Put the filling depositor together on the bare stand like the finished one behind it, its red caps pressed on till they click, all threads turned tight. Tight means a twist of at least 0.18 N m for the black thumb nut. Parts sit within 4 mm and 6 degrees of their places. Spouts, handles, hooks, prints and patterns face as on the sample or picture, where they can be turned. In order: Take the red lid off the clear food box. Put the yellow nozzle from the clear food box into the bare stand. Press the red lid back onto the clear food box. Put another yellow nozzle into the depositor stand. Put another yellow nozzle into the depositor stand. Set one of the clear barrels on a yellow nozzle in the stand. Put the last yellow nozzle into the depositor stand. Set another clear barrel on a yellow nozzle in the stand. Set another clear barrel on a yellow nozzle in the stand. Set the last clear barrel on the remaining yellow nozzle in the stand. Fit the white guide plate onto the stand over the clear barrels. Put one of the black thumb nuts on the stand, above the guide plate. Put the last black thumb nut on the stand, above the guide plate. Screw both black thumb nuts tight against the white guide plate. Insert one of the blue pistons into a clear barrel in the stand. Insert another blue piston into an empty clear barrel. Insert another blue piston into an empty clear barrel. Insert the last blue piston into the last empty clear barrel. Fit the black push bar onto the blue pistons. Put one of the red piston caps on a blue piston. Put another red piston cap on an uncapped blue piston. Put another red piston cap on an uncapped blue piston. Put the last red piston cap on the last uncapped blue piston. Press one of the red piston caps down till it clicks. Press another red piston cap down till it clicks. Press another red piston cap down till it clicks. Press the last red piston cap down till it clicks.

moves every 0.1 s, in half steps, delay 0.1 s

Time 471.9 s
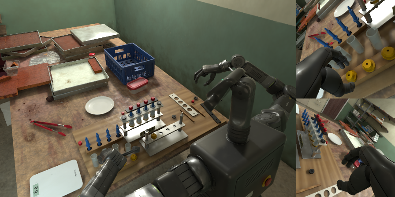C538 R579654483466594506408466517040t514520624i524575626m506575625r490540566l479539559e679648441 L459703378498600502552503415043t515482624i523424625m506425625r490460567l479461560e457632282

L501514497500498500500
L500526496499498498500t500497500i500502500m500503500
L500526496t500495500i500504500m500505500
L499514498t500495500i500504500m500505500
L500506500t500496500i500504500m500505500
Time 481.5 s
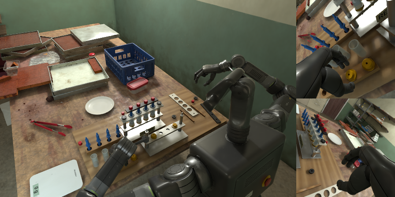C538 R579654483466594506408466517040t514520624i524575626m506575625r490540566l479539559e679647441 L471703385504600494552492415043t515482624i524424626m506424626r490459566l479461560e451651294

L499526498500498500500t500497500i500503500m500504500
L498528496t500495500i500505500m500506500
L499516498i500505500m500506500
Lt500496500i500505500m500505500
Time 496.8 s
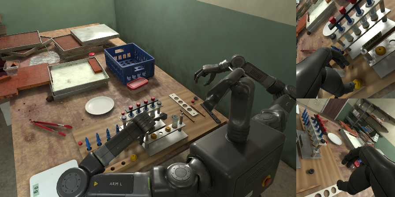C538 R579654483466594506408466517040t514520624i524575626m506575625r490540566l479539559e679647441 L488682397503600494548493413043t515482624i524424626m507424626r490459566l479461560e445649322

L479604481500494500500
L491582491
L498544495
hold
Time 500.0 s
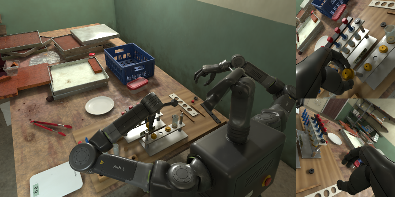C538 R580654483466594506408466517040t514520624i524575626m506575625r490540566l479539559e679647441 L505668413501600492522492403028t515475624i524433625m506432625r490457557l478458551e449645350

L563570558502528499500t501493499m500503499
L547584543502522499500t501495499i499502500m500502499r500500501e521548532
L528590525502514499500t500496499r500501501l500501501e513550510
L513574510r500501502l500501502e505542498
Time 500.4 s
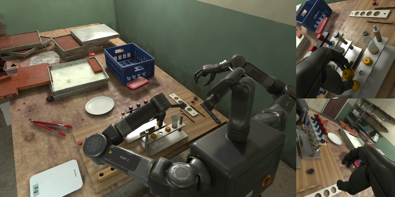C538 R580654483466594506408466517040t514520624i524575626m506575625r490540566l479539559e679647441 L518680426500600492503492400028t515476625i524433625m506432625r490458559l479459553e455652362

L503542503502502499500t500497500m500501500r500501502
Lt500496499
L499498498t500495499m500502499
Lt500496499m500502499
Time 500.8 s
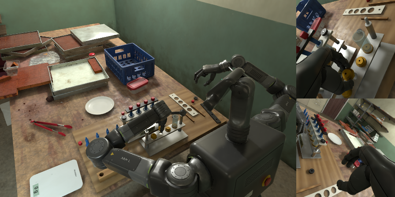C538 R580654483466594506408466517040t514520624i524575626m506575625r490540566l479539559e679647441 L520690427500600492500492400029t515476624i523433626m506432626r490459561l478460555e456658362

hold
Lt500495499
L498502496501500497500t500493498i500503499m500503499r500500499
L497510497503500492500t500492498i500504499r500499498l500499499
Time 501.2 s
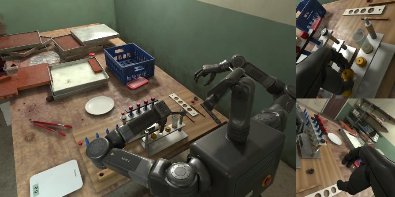C538 R580654483466594506408466517040t514520624i524575626m506575625r490540566l479539559e679647441 L520690427500600492500492400029t515476624i523433626m506432625r490459561l478460555e456658362

L497518497l500499498
L498526496t501489498i499506499m500505499r500499498
L501528497t501488497i499507498m500506498r499499498l500499498
L499524498r499499498l500499498
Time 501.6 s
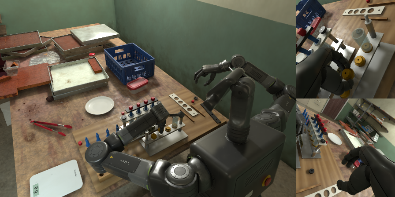C538 R580654483466594506408466517040t514520624i524575626m506575625r490540566l479539559e679647441 L520694427503600494500494400028t515475624i524433626m506432625r490458559l478459554e455661359

L499514498t501490498i499506498r500499498
Li499505499m500505499
Lr500500499
Lt501489498
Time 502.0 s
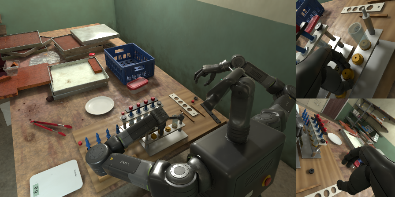C538 R580654483466594506408466517040t514520624i524575626m506575625r490540566l479539559e679647441 L520698427503600494500494400027t515475624i524433625m506433625r490457557l478458552e456663358

L499498498t501490498l501500499
Lt501493499i499504499m500503499
Lt500498500i500501500m500501500l500500501
Lt500501500i500499500m500499500l500500501
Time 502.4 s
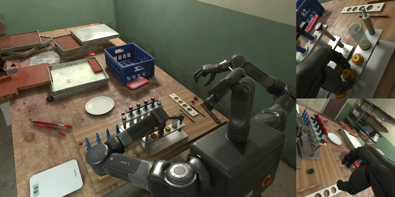C538 R580654483466594506408466517040t514520624i524575626m506575625r490540566l479539559e679647441 L520698427503600494500494400028t515475624i524433626m507432626r490457556l478458551e456663358

Lt500501500
Lt500501500i500498500m500498500
Lt500502500i500497500m500497500
Lt500505500i500494500m500494500r500501502l500501501
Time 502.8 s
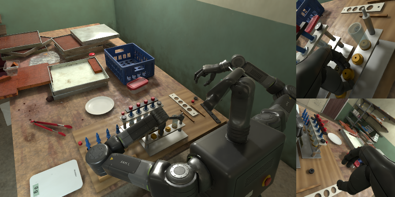C538 R580654483466594506408466517040t514520624i524575626m506575625r490540566l479539559e679647441 L520698427503600494500494400032t515477624i524430626m507430626r490457556l478458552e456663358

Lt500504500r500501504l501502503
Lr500501503l500500503
Lm500499499r500501506l501501504
L499492498r500501505l500500503
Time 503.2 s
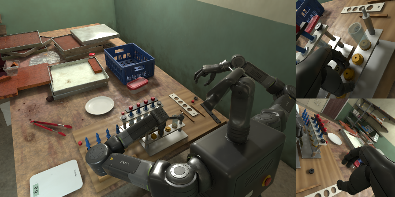C538 R580654483466594506408466517040t514520624i524575626m506575625r490540566l479539559e679647441 L520698427503600494500494400041t515481624i524425626m507425626r490458560l478459555e456663358

L499464498r500501505
L498430496r500500502l500500502
L484404489r500500501
L463398481502500499500r500500501e480440478
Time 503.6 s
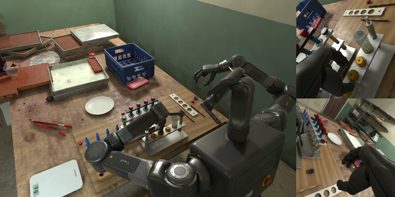C538 R580654483466594506408466517040t514520624i524575626m506575625r490540566l479539559e679647441 L519689427503600494500494400041t515481624i524425626m507425625r490460565l478460558e455660360

L433414468
L411438456503502501500l501501501
L397466449503502501500
L391482447503502501500
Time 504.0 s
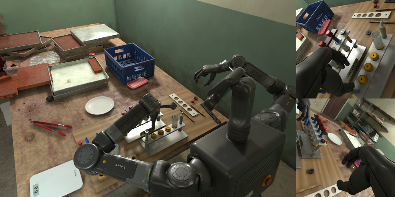C538 R580654483466594506408466517040t514520624i524575626m506575625r490540566l479539559e679647441 L506674421503600495499495400041t515481624i524425626m507425625r490460566l479461559e450650350

L391496446503500501500
L389504446503500503500
L389514446503502503500
L391520447503502501500
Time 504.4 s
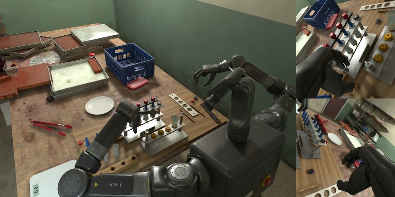C538 R579654483466594506408466517040t514520624i524575626m506575625r490540566l479539559e679647441 L484673411502600498498498400041t515481624i524425626m507425625r490460566l479461559e445650326

L392524449503502501500
L392528449503500501500
L395532450503500503500
L397536449503502503500
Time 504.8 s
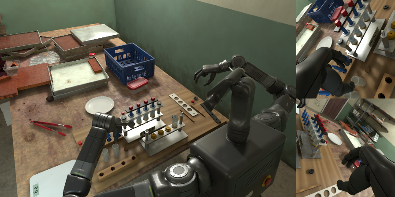C538 R579654483466594506408466517040t514520624i524575626m506575625r490540566l479539559e679647441 L462679401502600500498500400041t515481624i524425626m507425625r490460566l479461559e448649304

L399542450503502503500
L403548453503502501500
L414560459503500501500
L433564468503500501500
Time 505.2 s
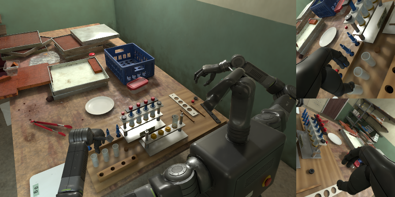C538 R579654483466594506408466517040t514520624i524575626m506575625r490540566l479539559e679647441 L440690391501600502496502400041t515481624i524425626m507425625r490460566l479461559e452646290

L462544479
L485516491
hold
hold
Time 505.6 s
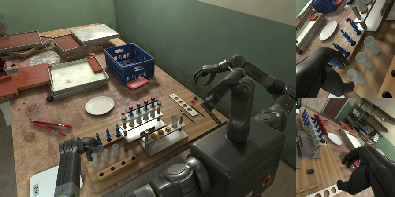C538 R579654483466594506408466517040t514520624i524575626m506575625r490540566l479539559e679647441 L435696388501600503497503400041t515481624i524425626m507425625r490460566l479461559e453645288

L502498499
L502508499
L504524498
L505532498t500495500i500506500m500505500
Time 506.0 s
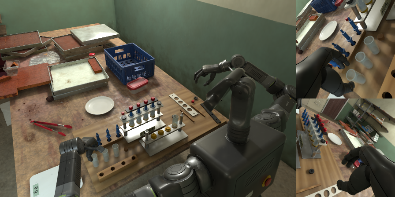C538 R579654483466594506408466517040t514520624i524575626m506575625r490540566l479539559e679647441 L435697388500600503497503400041t515481624i524425626m507425625r490460566l479461559e453646289

L504524498
Lt500495500i500506500m500505500
L501500497t500496500m500504500
Lt501490498i499506499m500504499r500500499l500500499
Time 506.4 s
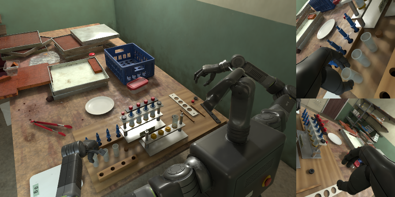C538 R579654483466594506408466517040t514520624i524575626m506575625r490540566l479539559e679647441 L435701388500600503497503400030t515476624i524432626m507430625r490460566l479461559e453646289

Lt500499500i500501500m500501500l500500501
Lt500495499i500504499m500503499l501500500
L502494499t501488497i499508498m499506498r500500497l500499498
L502474499t501484496i499509498m499507498l501500497
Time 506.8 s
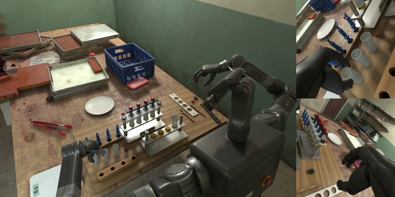C538 R579654483466594506408466517040t514520624i524575626m506575625r490540566l479539559e679647441 L435701388500600503497503400026t515474624i524433625m507432625r490460566l479461559e453646289

L502448499t501487497i499507498m500505499r500500497l501500497
L508414503t501489497r500500497l501500498
L521396508t501492498i499506499m500503499l500500498
L544392520t501494499i499504499m500502499r500500497l500500498
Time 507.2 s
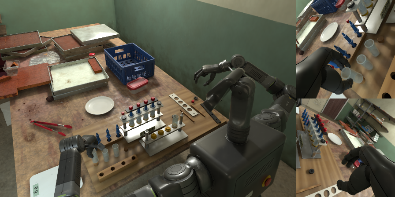C538 R579654483466594506408466517040t514520624i524575626m506575625r490540566l479539559e679647441 L436690388500600503497503400024t514473624i524434625m506433625r490460562l479460556e453645288

L565402528t501496499i499503499l500500498e486498528
L582414536t501497500m500501500r500499498l500499499
L590428541t501498500i500502500r500498500
L599440546t501496499l500500501
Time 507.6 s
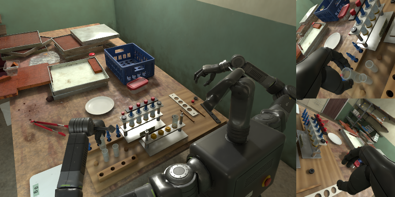C538 R579654483466594506408466517040t514520624i524575626m506575625r490540566l479539559e679647441 L449671395500600503497503400026t515474624i524434625m506433625r490459559l479460553e451645293

L602448547500498500500t501496499r500500501
L604456548t500497499r500500501l500500501
L607464549t500498500m500501500r500501502l500500501
L609470548t500499500m501500500l500500502e489492603
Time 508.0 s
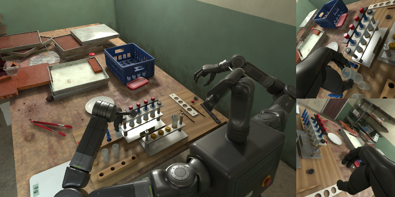C538 R579654483466594506408466517040t514520624i524575626m506575625r490540566l479539559e679647441 L472661406500600502498502400026t515474624i524434626m506433625r490459561l478460555e445646314

L610476550r500500502e496486609
L612482551502498499500i500501500l501500502
L612490551m499500500r500500502
L610498550t500499500
